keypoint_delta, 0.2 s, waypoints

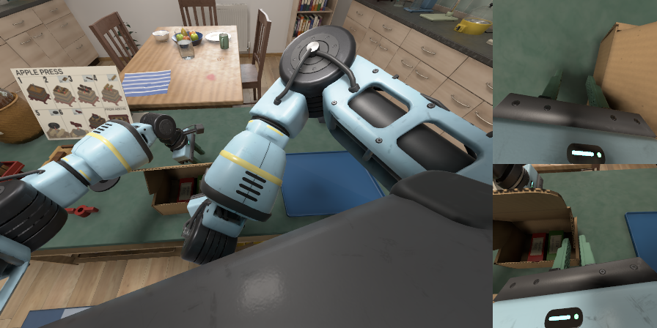R -76 407 226, -8 56 82, 97 -15 20, 18. L -177 503 394, 34 93 17, 7 15 -99, 45. Base. Head -19 54. Camera 577, 0 81 59, 100 0 0

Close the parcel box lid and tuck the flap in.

R506476507497519484502509494 L500500500500500500500500500 B500500500 E501500
